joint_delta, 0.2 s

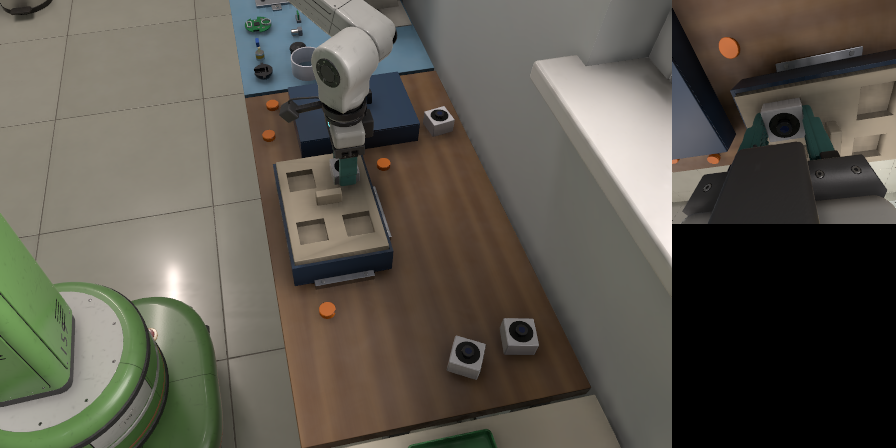R joints -77 62 128 115 -46 -73 -52, 574 30 77, 0 1 -100, -4 -100 -1, 45. Torso joints 598. Base. Camera 404 -672 832, 13 61 -78, 97 -24 -2

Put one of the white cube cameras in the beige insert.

R499498503499503503500510
